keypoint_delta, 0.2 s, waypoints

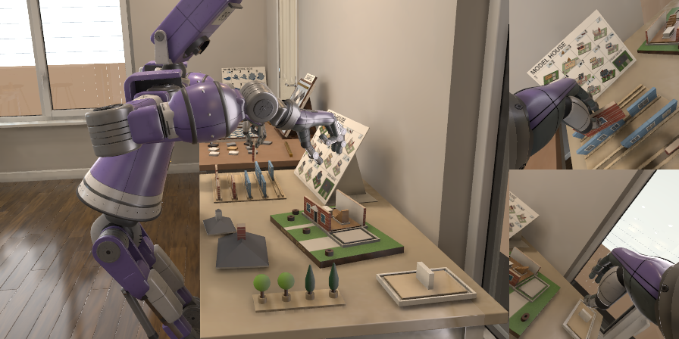R 156 276 1115, 38 91 19, 81 -42 40, 34, tips 15 22 124, 24 71 126, 6 71 126, -10 40 66. L -12 430 1904, 1 100 0, -100 1 5, 4, tips 15 -37 124, 23 -56 125, 6 -57 125, -10 -43 56. Base. Camera 592, -1 27 96, 100 2 0

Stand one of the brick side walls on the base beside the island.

R500499500504498502496502498t500500500i500500500r500500500 L529492448506500501497500497t501494498i499504499m501502499r500500500 B500500500
